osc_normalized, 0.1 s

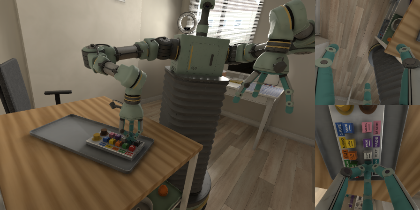R 405 -377 53, 1 -1 -100, -46 89 -1, 0, tips 0 -6 146, 5 4 146, -8 5 147. L 535 29 275, 0 0 -100, 0 -100 0, 142, tips 0 82 147, 71 -41 147, -71 -41 147. Base. Camera 986 -390 419, -92 17 -35, 15 98 10

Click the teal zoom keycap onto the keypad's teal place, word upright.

[-0.041, -0.024, 0.074, -0.006, 0.005, -0.028, 1.00, 0.000, 0.007, -0.006, -0.007, 0.000, -0.006, 0.007, -0.002, -0.007, 0.004, -0.002, -0.002, 0.000, 0.000, 0.000, -1.00, 0.000, 0.000, 0.000, 0.000, 0.000, 0.000, 0.000, 0.000, 0.000, 0.000, 0.000, 0.000]
